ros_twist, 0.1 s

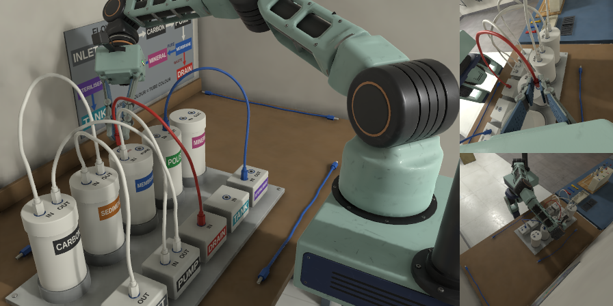R 561 -15 222, -42 63 -65, 86 50 -8, 14. Base. Camera -51 606 626, 43 -77 -48, -87 -50 1

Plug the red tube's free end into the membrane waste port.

twist: {linear: {x: -0.016, y: -0.001, z: 0.023}, angular: {x: 0.00, y: 0.00, z: 0.00}}
gripper: {position: 0.000}
cmd_vel: {linear: {x: 0.000, y: 0.000}, angular: {z: 0.00}}
